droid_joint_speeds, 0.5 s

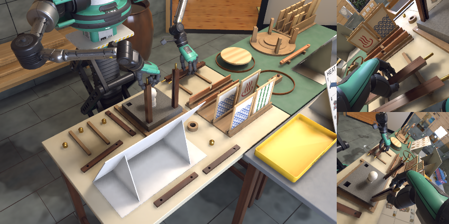R joints 80 47 -77 96 108 -69 -46, 460 -91 242, -3 -2 -100, -2 100 -2, 22, tips 15 33 125, 23 69 124, 3 69 123, -10 40 67, -21 39 59. L joints -18 90 -29 136 4 -45 87, 307 285 54, 0 0 -100, -100 1 0, 16, tips 16 -33 124, 23 -64 124, 3 -64 124, -10 -40 66, -22 -39 59. Torso joints 323. Base. Camera 1241 -667 980, -55 49 -67, 66 75 1

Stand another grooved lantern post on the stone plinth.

[0.24, -0.09, 0.08, 0.05, 0.05, -0.13, 0.35, 0.59, 0.000, -0.022, 0.000, 0.002, 0.009, 0.004, 0.004, 0.009, 0.004, 0.000, 0.000, 0.000, 0.000, 0.000, 0.000, 0.37, -0.26, 0.23, -0.10, 1.21, 0.19, -0.82, 0.99, 0.000, 0.000, 0.000, 0.000, 0.000, 0.000, 0.000, 0.000, 0.000, 0.000, 0.000, 0.000, 0.000, 0.000, 0.000, 0.001, 0.000, 0.000, 0.000]
